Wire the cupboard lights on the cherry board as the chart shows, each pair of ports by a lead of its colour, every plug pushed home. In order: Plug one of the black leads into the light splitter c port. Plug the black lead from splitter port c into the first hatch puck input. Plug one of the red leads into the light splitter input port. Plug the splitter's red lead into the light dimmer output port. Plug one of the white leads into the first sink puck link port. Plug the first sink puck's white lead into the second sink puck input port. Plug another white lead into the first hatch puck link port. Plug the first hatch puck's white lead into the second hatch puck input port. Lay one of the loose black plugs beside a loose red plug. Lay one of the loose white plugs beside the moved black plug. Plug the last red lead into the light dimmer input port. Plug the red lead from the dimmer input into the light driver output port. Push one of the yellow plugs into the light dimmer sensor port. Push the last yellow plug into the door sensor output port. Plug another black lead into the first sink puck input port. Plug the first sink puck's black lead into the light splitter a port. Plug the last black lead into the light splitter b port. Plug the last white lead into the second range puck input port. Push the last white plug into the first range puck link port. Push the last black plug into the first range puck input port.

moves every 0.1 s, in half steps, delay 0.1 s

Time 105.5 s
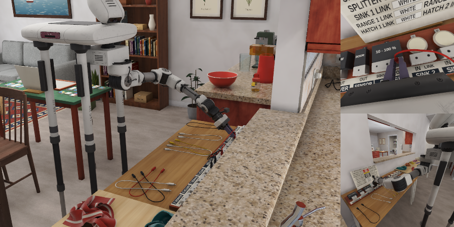C519 R590695710565569468456500410010e486622781

R500526500
hold
hold
R498508500
R498498500
R498496500
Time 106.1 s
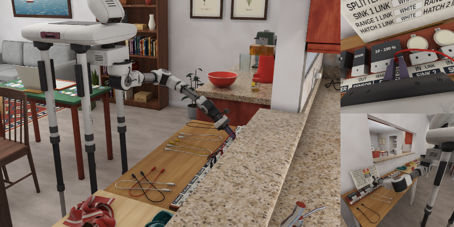C519 R590697710565569468456500410010e486624781

hold
hold
R500498500
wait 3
R498498500500500500513
hold
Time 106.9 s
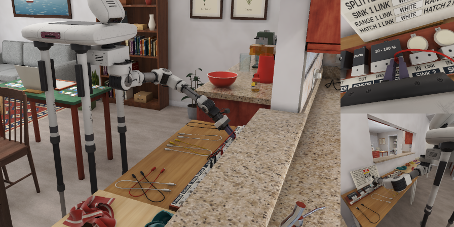C519 R590697710564571469456500410010e487622780

hold
hold
hold
hold
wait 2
R493488503
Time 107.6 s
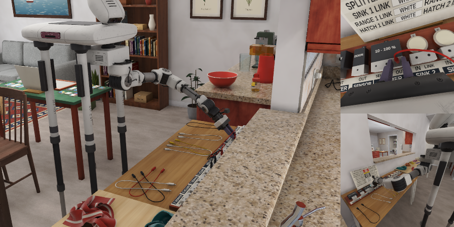C519 R590696710564570469456500410023e487622781

R485474508500500502500
R469458516502498510500
R455450519507496521500
R440450525511494536500
R425454531513492548500
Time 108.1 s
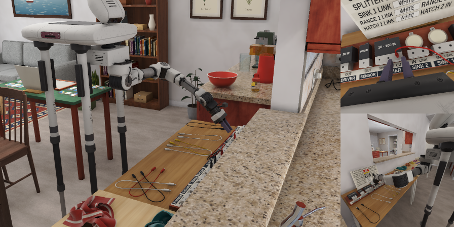C519 R583688713557577472458499409023e484613783

R412462535516490555500e498404490
R402470536516490557500e496424489
R399480537515492559500e498442488
R397488537515492559500
R395498537517492559500
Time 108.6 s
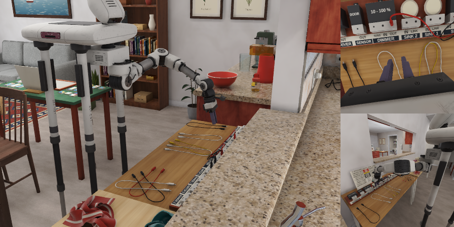C519 R560680723517598487467493406023e483592782

R395506537517490559500e510482487
R397516537517490559500e516494486
R399524537517490559500e522506485
R404538534515490559500e531524482
R414548532515490559500
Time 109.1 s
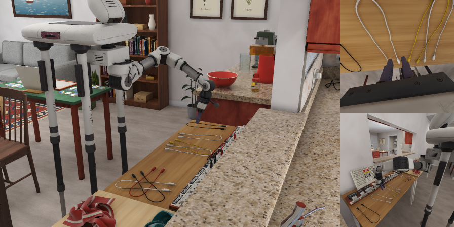C519 R535683732469595502478494403023e485588779

R430558524516490557500
R449560517516492553500
R468552509512494540500
R483538504508496526500
R493520503504498513500
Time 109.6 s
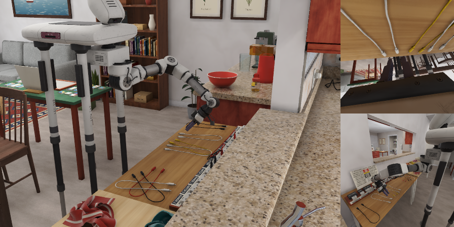C519 R521696737432573509486499401023e496602773

R498510502
hold
hold
hold
R488512500
R476524500500502500500e493502507
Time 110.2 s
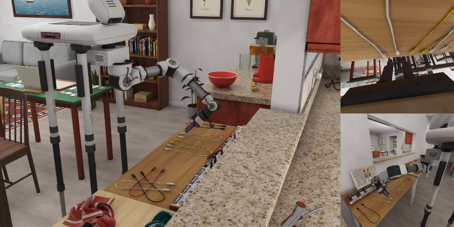C519 R520698737430571509487500401023e497606771

R467532503e493508509
R469532503e493510509
R475532502500502500500e497512510
R482528501
R492520501
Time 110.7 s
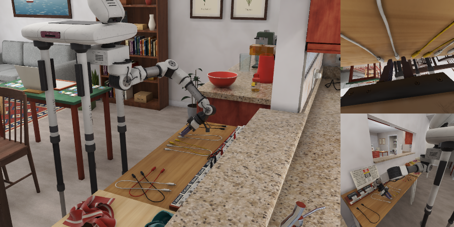C519 R513705738430571510486500401023e496608773

R498512502
R500506500
hold
hold
R500502500500500500476
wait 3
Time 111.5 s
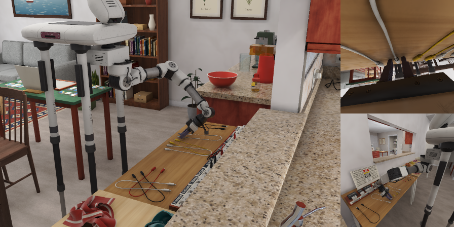C519 R512708738430570510485500401023e496610773

hold
hold
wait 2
R500492500
R500478498501500496500
R507456491496502487500
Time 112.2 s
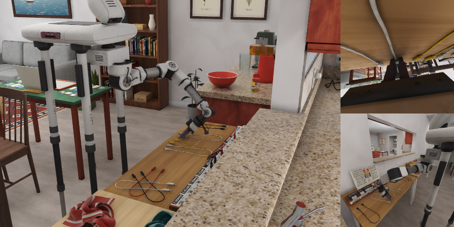C519 R512708738430570510485500401010e496610773

R517440482492504474500
R536426461488506462500e467422519
R552420439487508452500e470416510
R566424421485510449500e480430501
R574436410484510447500e489448494
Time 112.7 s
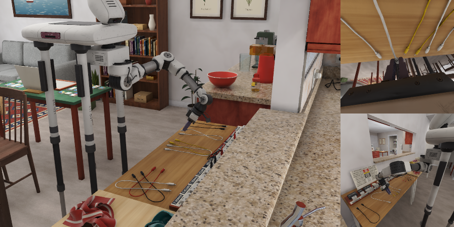C519 R519692731450587507481497402010e490594777

R581450403482508447500e500468490
R586462398482508447500e508480485
R590472396484508447500e520488477
R591482394484510447500e529496470
R593490391484510447500e535506467
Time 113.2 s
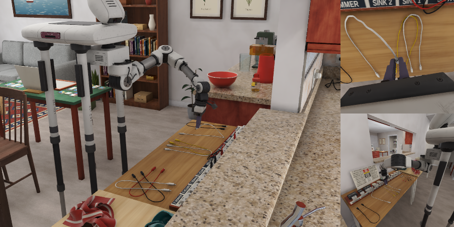C519 R539680706494600496471494405010e490586773

R593502393484508447500e540516465
R593516395484508445500e544532462
R590530402482508445500e546554462
R577542421484510445500
R559548442483510449500
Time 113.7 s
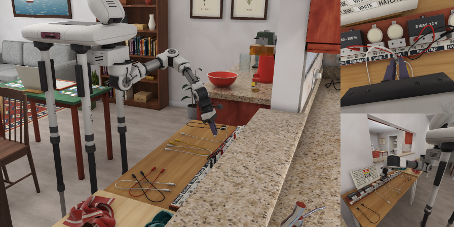C519 R562681679538591480461496408010e501591764

R538542465488506460500
R521532483492504473500
R511522494496502485500
R504514499
hold
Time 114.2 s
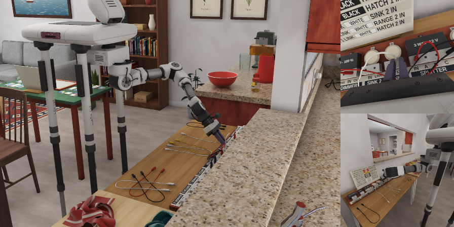C519 R571690670561573469455500411010e503611765

R500504502
hold
hold
hold
R500506500499500496500
R500512500497500491500e493526509
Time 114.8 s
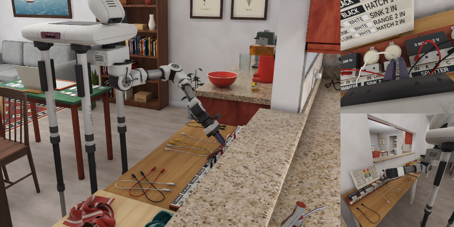C519 R571691670561573469455500411010e503612765

R500514502497500491500e493528507
R500512502e495516505
R500512500
R500512500
R500514500
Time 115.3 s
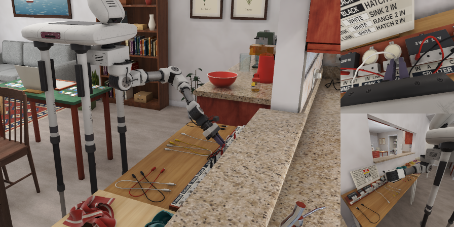C519 R571693670564570468455500411010e502617766

R500518502
R500522502
R500526502
R500526502
R502524502
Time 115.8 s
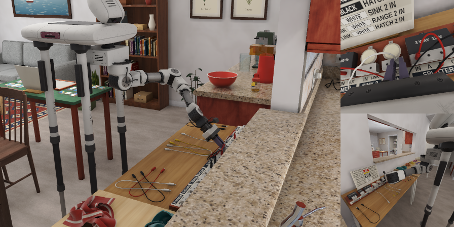C519 R571696670565568467455500411010e501620766

hold
hold
R500508502
R500498502
R500496502
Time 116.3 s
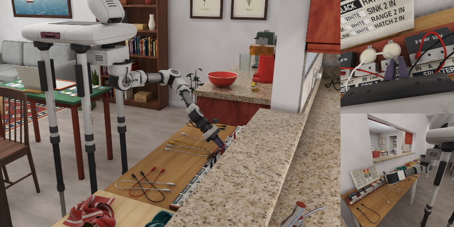C519 R571696670565568467455500411010e501621766

hold
hold
R500498500
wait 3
R500498502500500500514
hold
hold
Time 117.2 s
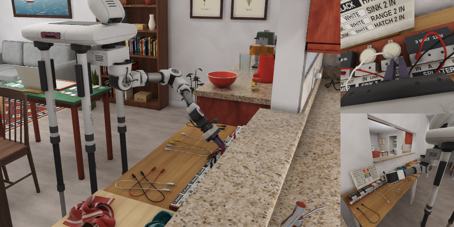C519 R571696670564570468455500411010e501620766

R498500500
hold
hold
R500500500
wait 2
R495488505
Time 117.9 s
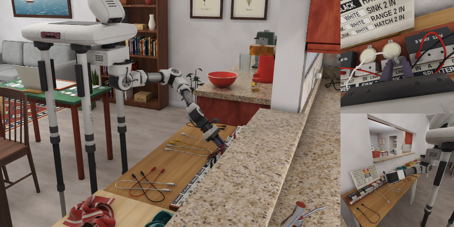C519 R571696670564570468455500411024e501620766

R486472510500500502500
R475456520505502509500
R463450533511504518500
R449446557522504532500e488350498
R436448577528506543500e474344496
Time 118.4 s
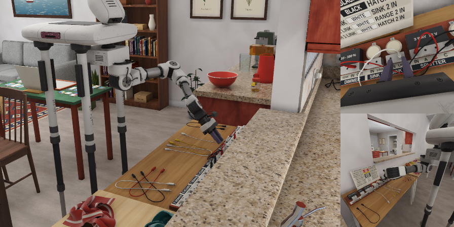C519 R565688676558576471454501411024e500609768

R429454593531506547500e460392512
R426466602533506551500e455448530
R425478608532508553500e460488536
R427486610532508553500e470492526
R427498612533508551500e478488515
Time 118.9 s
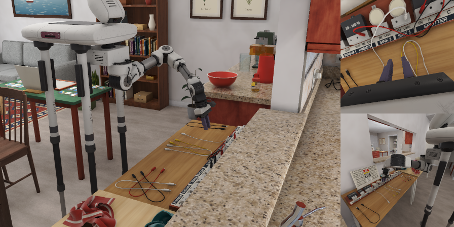C519 R548678701521598493447505415024e491586773

R430506615533508551500e487482504
R434518617533508551500e498492498
R436528616533508551500e509502493
R441544608535508552500e524520487
R447556599535508552500e540536478
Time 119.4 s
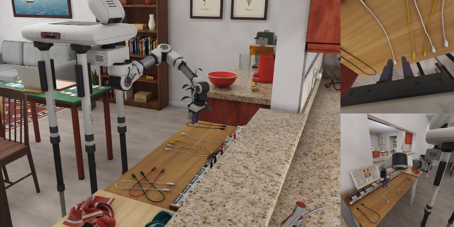C519 R531682729479595521439504421024e488584775

R458564579533506549500e554552466
R470564554531506547500e561560455
R483552530525506536500
R492538515517504523500
R497520508508502511500
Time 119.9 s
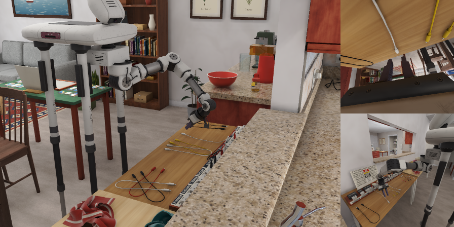C519 R523696744449573545434500425024e499596767

R498510502
R500504500
hold
hold
hold
R491512507500498500500
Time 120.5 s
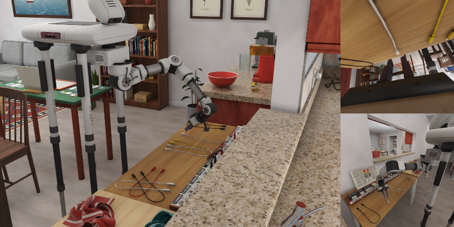C519 R523698745447571547434500425024e502600765

R480524515
R473534520500496500500
R475534520
R481532517500496500500
R486526510500496500500
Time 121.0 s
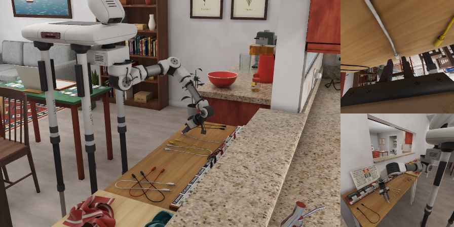C519 R518705749446571546435500424024e500603768

R495520505
R498512502
R500506500
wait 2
R500502500500500500476
hold
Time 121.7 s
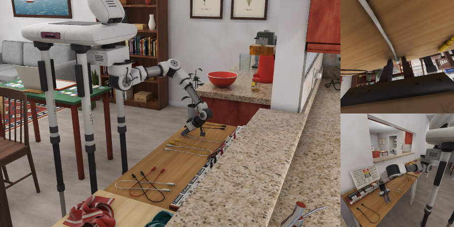C519 R517708750445571545437500423024e499606768

hold
hold
hold
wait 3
R500492502
R502478500498500498500e493476505
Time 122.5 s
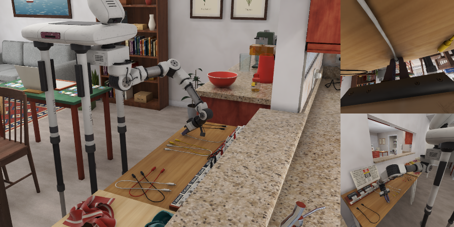C519 R517708750445570545437500423011e499606768

R509456493494498489500e484454512
R521440483485498476500
R539428467477496464500
R557424454472494457500
R576430441470494455500e458448522
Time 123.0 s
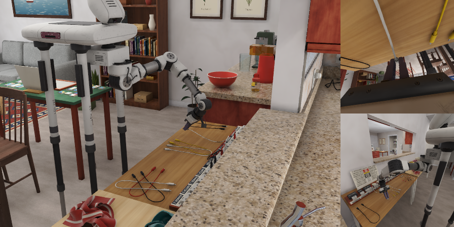C519 R521697746456582537438502422011e493594773

R585440432471494453500e470462514
R594452427471494453500e478482513
R598462424469494451500e486496510
R603474422469494451500e495514509
R605482421469494451500e503522505
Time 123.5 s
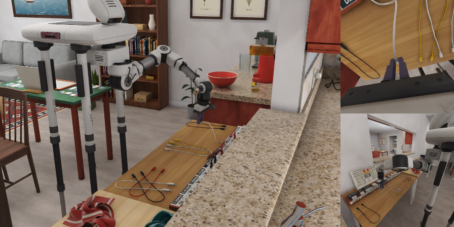C519 R542682729492599511444505417011e486586777

R605492421469494453500e510534503
R605500419469494451500e516542498
R605514421469494451500e521556497
R602526426469494451500e523570495
R588538440469492451500
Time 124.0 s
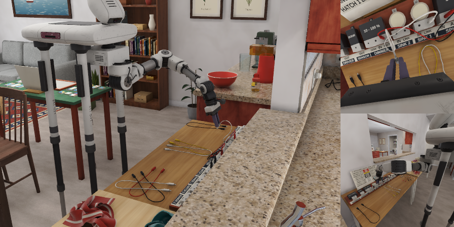C519 R568680709532594486450504413011e489595777

R568546454473494453500
R543542470477496464500
R525534483485498476500
R511522496492498487500
R503514496
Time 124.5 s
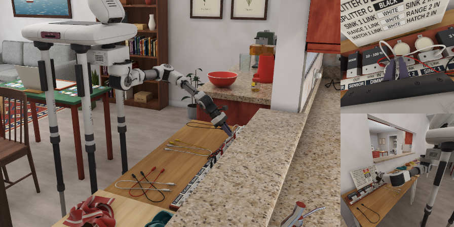C519 R584689698561573469455500411011e490617779

R500506500
R500504500
hold
hold
hold
R500506500498500498500
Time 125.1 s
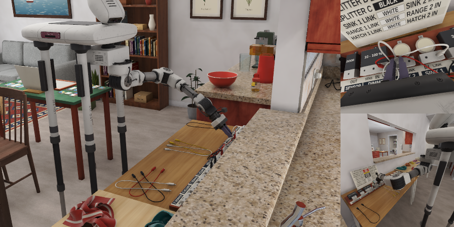C519 R584691698563571468455500411010e489621779

R500510502499500496500
R500514502
R500512500
R500512500
R500512500
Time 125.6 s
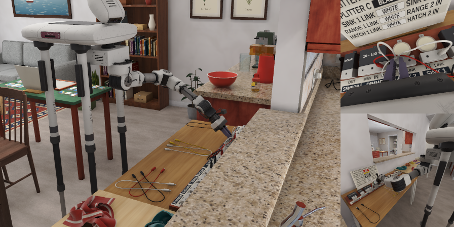C519 R584693698564570468455500411010e488624779

R500514500
R500516500
R500522500e503508496
R500526500
R500526502
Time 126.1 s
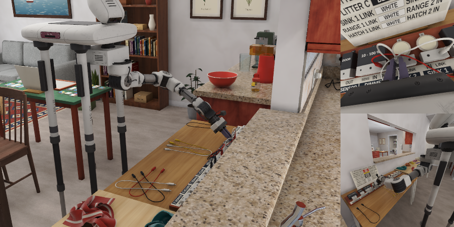C519 R584695698565568467455500411010e487626779

hold
R500518502
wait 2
R500508502
R500498502
R500496500
